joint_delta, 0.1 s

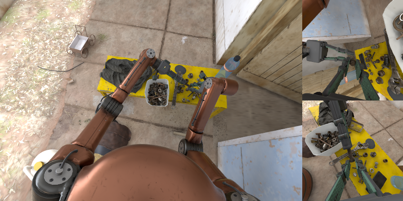R joints 42 -6 16 111 13 -111 112, 687 -187 613, 37 37 -85, 91 -35 24, 20. L joints 64 11 -16 62 87 -85 -3, 709 -117 631, -23 -87 -43, 45 30 -84, 21. Torso joints 157. Camera 249 8 1421, 36 5 -93, 15 -99 0

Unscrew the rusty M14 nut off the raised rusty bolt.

R500500499500498499501481 L497496507503493498914496
